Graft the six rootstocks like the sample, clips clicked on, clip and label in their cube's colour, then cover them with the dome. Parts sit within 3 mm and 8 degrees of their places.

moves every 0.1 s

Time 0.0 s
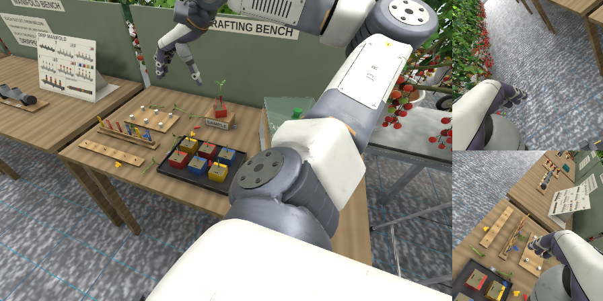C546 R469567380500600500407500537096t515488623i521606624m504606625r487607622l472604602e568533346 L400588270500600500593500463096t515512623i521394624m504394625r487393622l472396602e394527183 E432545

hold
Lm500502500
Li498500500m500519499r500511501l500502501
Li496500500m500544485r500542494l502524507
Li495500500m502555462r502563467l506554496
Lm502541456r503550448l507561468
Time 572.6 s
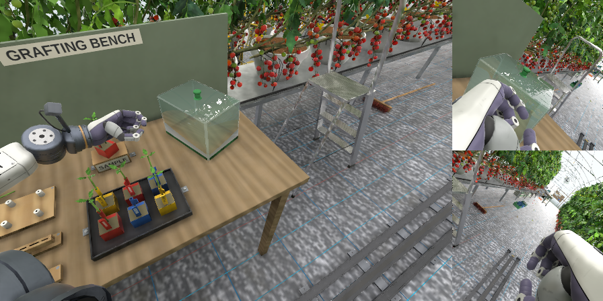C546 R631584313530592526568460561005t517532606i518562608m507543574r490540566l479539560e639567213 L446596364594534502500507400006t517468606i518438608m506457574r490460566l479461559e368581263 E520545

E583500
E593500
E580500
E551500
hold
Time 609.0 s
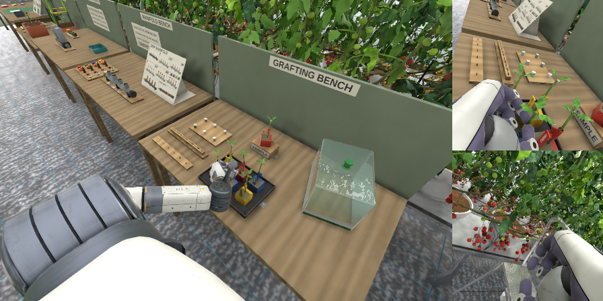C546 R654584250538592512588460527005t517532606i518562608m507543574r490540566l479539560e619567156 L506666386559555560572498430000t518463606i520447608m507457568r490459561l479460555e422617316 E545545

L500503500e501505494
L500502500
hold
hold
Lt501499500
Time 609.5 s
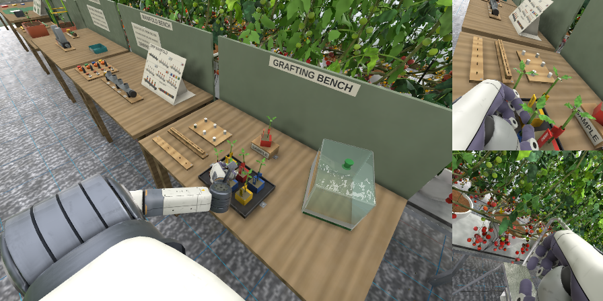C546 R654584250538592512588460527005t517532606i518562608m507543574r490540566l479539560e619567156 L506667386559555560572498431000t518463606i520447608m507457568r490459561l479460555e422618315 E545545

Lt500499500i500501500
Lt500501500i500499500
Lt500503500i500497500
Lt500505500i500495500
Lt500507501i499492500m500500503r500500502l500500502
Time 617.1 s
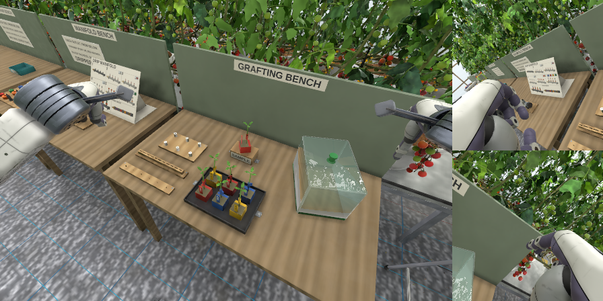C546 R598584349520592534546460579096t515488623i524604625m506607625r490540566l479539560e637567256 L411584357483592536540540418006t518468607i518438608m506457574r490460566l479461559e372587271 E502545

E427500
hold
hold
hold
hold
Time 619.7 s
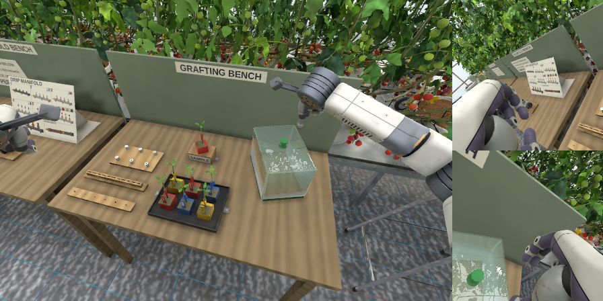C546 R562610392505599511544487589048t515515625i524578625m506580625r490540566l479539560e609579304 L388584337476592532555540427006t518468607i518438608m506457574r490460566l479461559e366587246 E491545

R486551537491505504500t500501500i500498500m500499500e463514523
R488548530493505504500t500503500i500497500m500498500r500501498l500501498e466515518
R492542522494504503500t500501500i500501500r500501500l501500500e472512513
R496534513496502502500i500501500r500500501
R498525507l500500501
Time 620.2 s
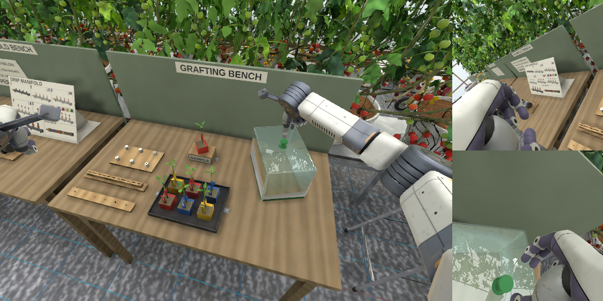C546 R558629402500600500550500587045t515517625i524577625m506577625r490541566l479539559e594585312 L388584337476592532555540427006t518468607i518438608m506457574r490460566l479461559e366587245 E491545

R499515502
hold
hold
hold
R500507500500501500500
R500514499
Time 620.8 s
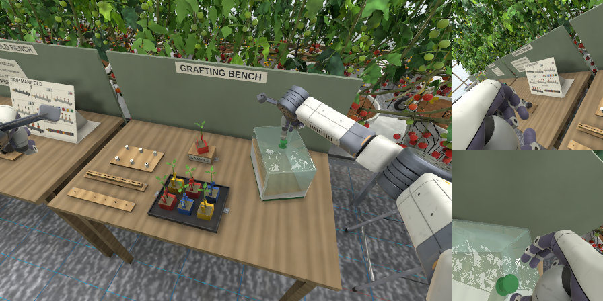C546 R557634403500600500550500586045t515517625i524577625m506577625r490540566l478539560e593587312 L388584337476592532555540427006t518468607i518438608m506457574r490460566l479461559e366587245 E491545

R499521499
R500522499
R500521500
R500518499
R500513500
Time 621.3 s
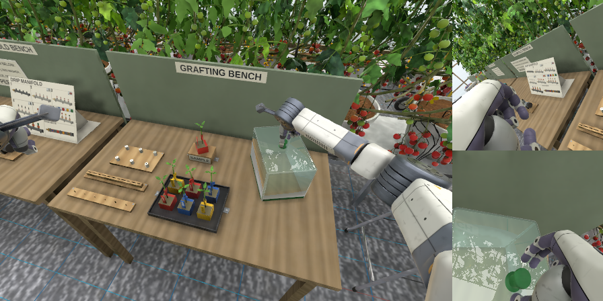C546 R557643403500600500551500586045t515517625i524577625m506577625r490540566l478539560e591591311 L388584337476592532555540427006t518468607i518438608m506457574r490460566l479461559e366587245 E491545

R500509500
R500505500
hold
hold
hold
Rt500505500i500495500m500495500
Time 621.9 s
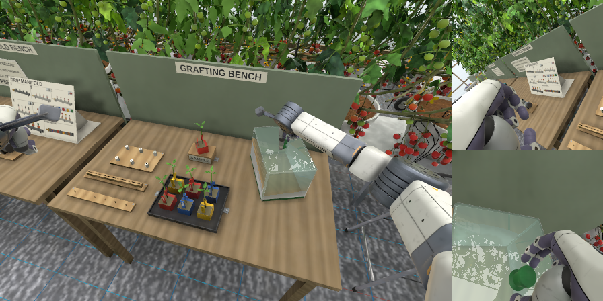C546 R557646403500600500551500586045t515517625i524577625m506577625r490540566l478539560e591592311 L388584337476592532555540427006t518468607i518438608m506457574r490460566l479461559e366587245 E491545

hold
Rt500505500i500495500m500495500
Rt500505500i500495500m500495500
Rt500504500i500495500m500495500
Rt500505500i500495500m500495500
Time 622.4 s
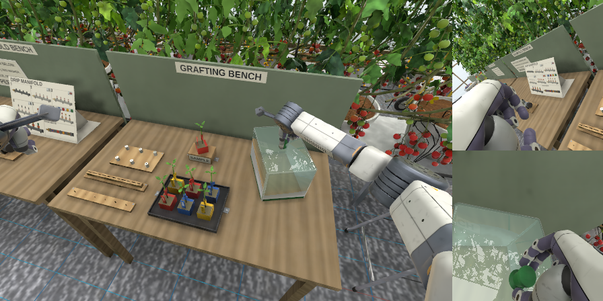C546 R557646403500600500551500586028t515525625i524568625m506568625r490540566l478539560e591592311 L388584337476592532555540427006t518468607i518438608m506457574r490460566l479461559e366587245 E491545

Rt500505500i500495500m500495500
Rt500505500i500495500m500495500
Rt500505500i500495500m500495500
Rt500500499i500495500m500495500
Ri500495500m500495500
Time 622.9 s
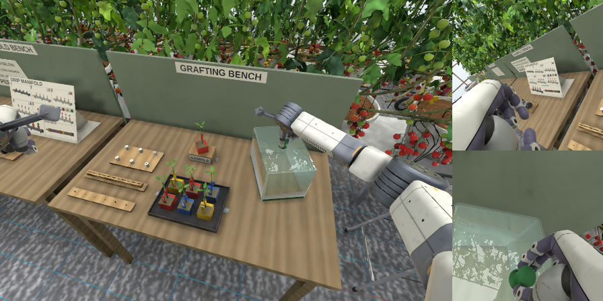C546 R557646403500600500551500586018t515528625i524562626m506561626r490540566l478539560e591592311 L388584337476592532555540427006t518468607i518438608m506457574r490460566l479461559e366587245 E491545

Rt500504499i499498499m500499499
R500500500500500501500t501513497i499497498m500498498r500500498l501500498
Rt501520495i499495498m500496497r500500497
R500499500t502520494i499492497m500493497r500500497l501500497
R500497500t502517495i498491497r500500497
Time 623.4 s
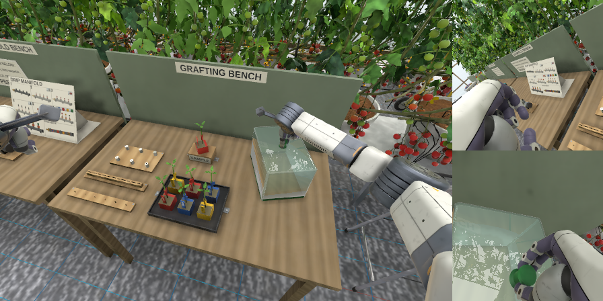C546 R557646403499600500551500586015t515532624i524562625m506561625r490540564l479539557e591592311 L388584337476592532555540427006t518468607i518438608m506457574r490460566l479461559e366587245 E491545

R500495500i498490497m500492497r500500497l501500498
R500492500r500500497l501500498
R500489500r500500497l500500498
R500486500
R500484500r500501497l500500498
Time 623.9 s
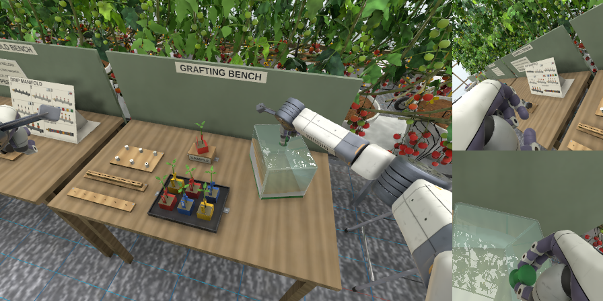C546 R557642403500600500551500586014t515532624i524562625m506561625r490540559l479539554e591591311 L388584337476592532555540427006t518468607i518438608m506457574r490460566l479461559e366587245 E491545

R500485500
R500488500
Rr500501498l500501499e503495501
hold
hold
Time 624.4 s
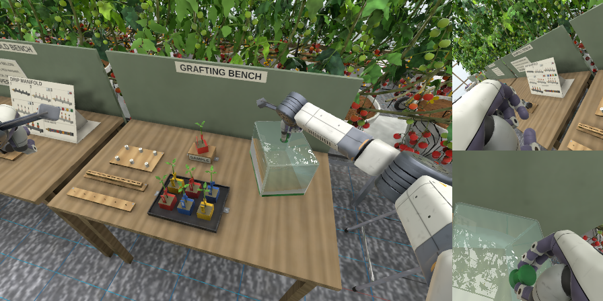C546 R557638403499600500551500586014t515532624i524562625m506561625r490541556l478540552e592588312 L388584337476592532555540427006t518468607i518438608m506457574r490460566l479461559e366587245 E491545

Rt501515496r499502499l500501499
R500497499
R500485499
R499471499
R496455499500499500500
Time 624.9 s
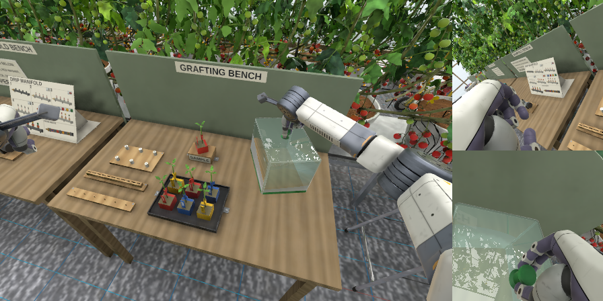C546 R557631402499600500551500586015t515532624i524562625m506561625r490543556l478541551e593587312 L388584337476592532555540427006t518468607i518438608m506457574r490460566l479461559e366587245 E491545

R492447497500497500500
R487441495500495500500e502476507
R481442492500493500500e500475508
R475443490500490500500
R470447489500488500500
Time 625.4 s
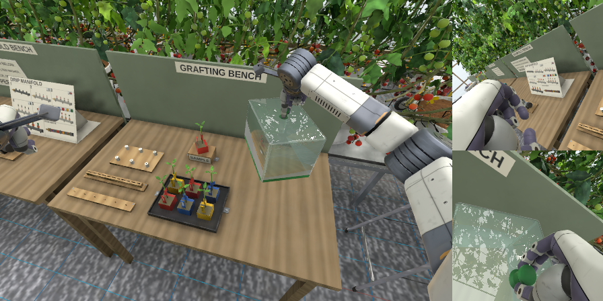C546 R549605399500600500541500591014t515532624i524562625m506561625r490543556l478541551e594577315 L388584337476592532555540427006t518468607i518438608m506457574r490460566l479461559e366587245 E491545

R463451487500486500500
R457457485500485500500
R451469482499482500500
R447480480499480500500e483492509
R443490479500479500500e482496508
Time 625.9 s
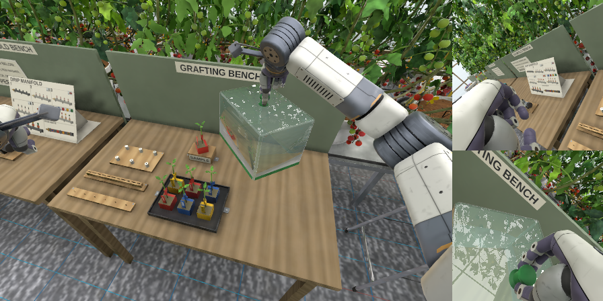C546 R527589391500600500514500599014t515532624i524562625m506561625r490543556l478541551e587571319 L388584337476592532555540427006t518468607i518438608m506457574r490460566l479461559e366587245 E491545

R442496478500479500500e480499508
R441499478500478500500e477501508
R442500478500478500500
R441499478500478501500
R441499478500478501500
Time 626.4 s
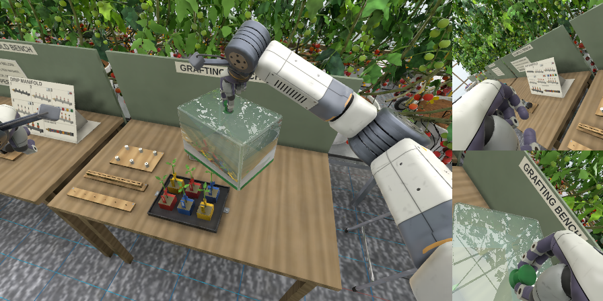C546 R502589382500600500481500598014t515532624i524562625m506561625r490543556l478541551e576571323 L388584337476592532555540427006t518468607i518438608m506457574r490460566l479461559e366587245 E491545

R441499478500478500500
R442499478500478500500
R442501478500478500500e467498505
R444505479499479500500e468499503
R452520482500483500500e473508500
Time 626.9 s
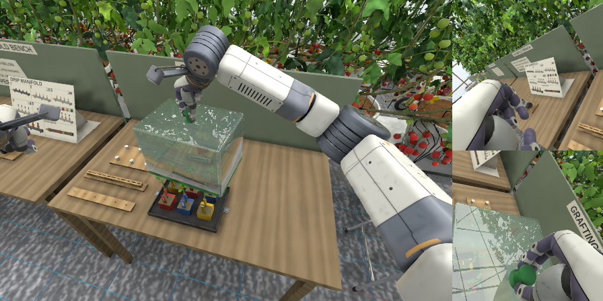C546 R471591371501600500445501583014t515532624i524562625m506561625r490543556l478541551e560571326 L388584337476592532555540427006t518468607i518438608m506457574r490460566l479461559e366587245 E491545

R464537486500487501500e481520497
R478553492500492501500e492528494
R490559496500495501500e499530493
R497561499500498500500t503515495
R500559499
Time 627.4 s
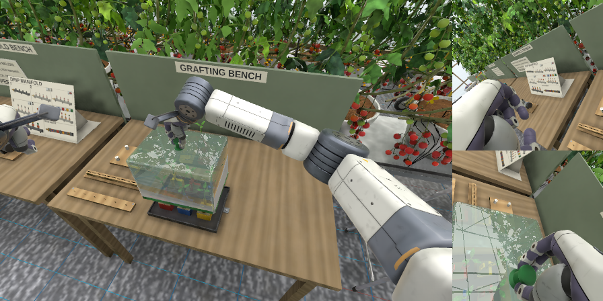C546 R463616368501600500436501577014t515532624i524562625m506560625r490543556l478541551e556583323 L388584337476592532555540427006t518468607i518438608m506457574r490460566l479461559e366587245 E491545

R500551499
R500544499
R500533500
R500523500
R500512500
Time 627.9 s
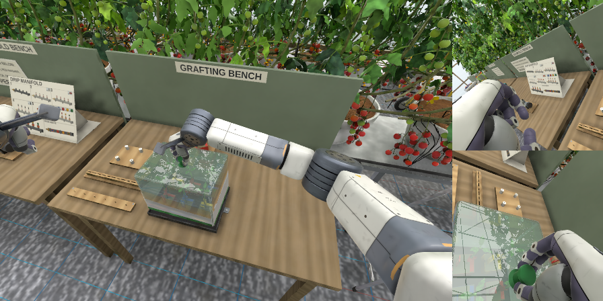C546 R463634368500600500436501577014t516532624i524562626m506560625r490543556l478541551e556593319 L388584337476592532555540427006t518468607i518438608m506457574r490460566l479461559e366587245 E491545

hold
hold
R500499499
hold
hold
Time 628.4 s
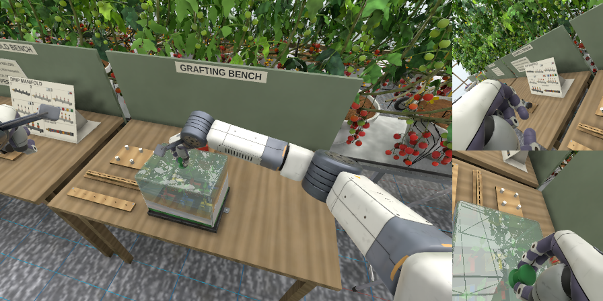C546 R463635368500600500436500577014t516532624i524562626m506560625r490543556l478541551e556593319 L388584337476592532555540427006t518468607i518438608m506457574r490460566l479461559e366587245 E491545

Rt500515496
R501498500
hold
hold
hold
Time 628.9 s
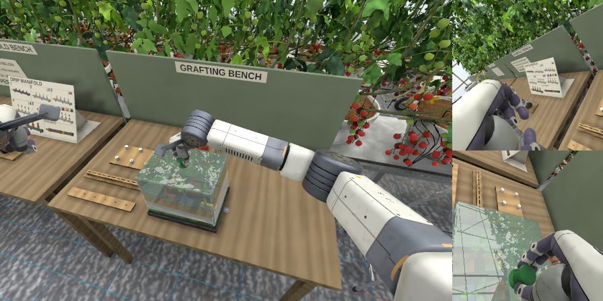C546 R463635368500600500436500577014t515532624i524562625m506560625r490543556l478541551e556593319 L388584337476592532555540427006t518468607i518438608m506457574r490460566l479461559e366587245 E491545

R500500499
hold
R500502498501500500500
R500502498
R500503498502500500500
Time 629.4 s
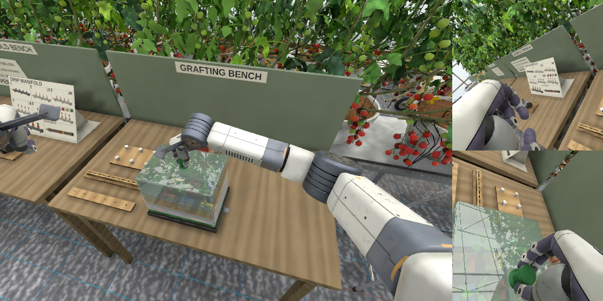C546 R463636367500600501436500577014t515532624i524562625m506560625r490543556l478541551e556594319 L388584337476592532555540427006t518468607i518438608m506457574r490460566l479461559e366587245 E491545

R500503499
R500503499502499500500
R500502499
hold
R500500499
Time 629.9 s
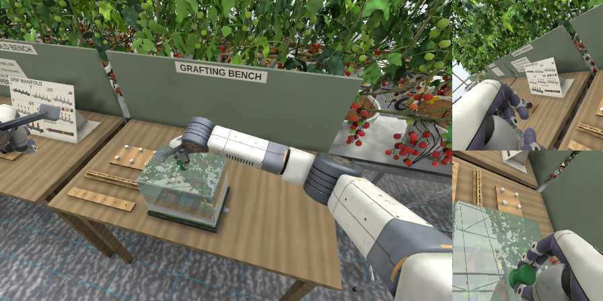C546 R463637367500600503436498576014t515532624i524562626m506560625r490543556l478541551e557595318 L388584337476592532555540427006t518468607i518438608m506457574r490460566l479461559e366587245 E491545

R500502499
R500505499
R500507500
R500506501
R498504503
